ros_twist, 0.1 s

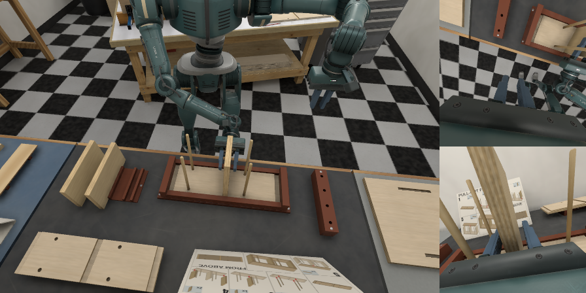R 597 38 136, 98 -20 1, -20 -98 -1, 40. L 500 330 321, 0 0 -100, -14 -99 0, 20. Base. Camera 1006 -34 803, -60 6 -80, 9 100 1

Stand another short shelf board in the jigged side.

right_twist: {linear: {x: -0.094, y: 0.017, z: -0.004}, angular: {x: 0.00, y: 0.00, z: 0.00}}
right_gripper: {position: 0.040}
left_twist: {linear: {x: 0.000, y: 0.000, z: 0.000}, angular: {x: 0.00, y: 0.00, z: 0.00}}
left_gripper: {position: 0.020}
cmd_vel: {linear: {x: 0.000, y: 0.000}, angular: {z: 0.00}}
